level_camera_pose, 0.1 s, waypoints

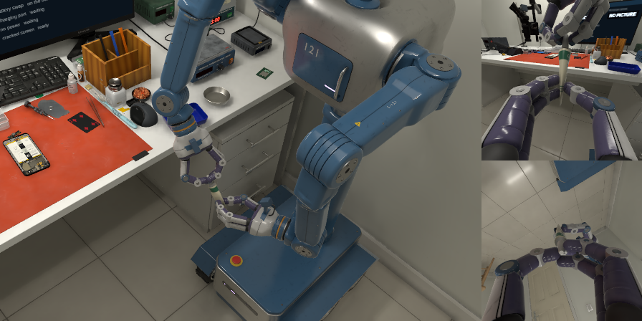R 31 899 796, 47 82 -32, 85 -32 42, 0, tips 0 -11 129, 12 10 131, -12 0 127. L 68 960 775, -90 8 44, 44 5 90, 2, tips 0 10 145, 12 -10 147, -12 -7 146. Camera 1804, 8 71 70, 99 -12 0
R508725449547582468585468542000t500500500i500500500m500500500 L517740444410508544544505590002t500500500i500500500m500500500

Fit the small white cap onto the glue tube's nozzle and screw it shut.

R507725449547582468588458522000t500508495i500489494m500500499 L517740444410508544544505590001t500486493i500514494m500511495
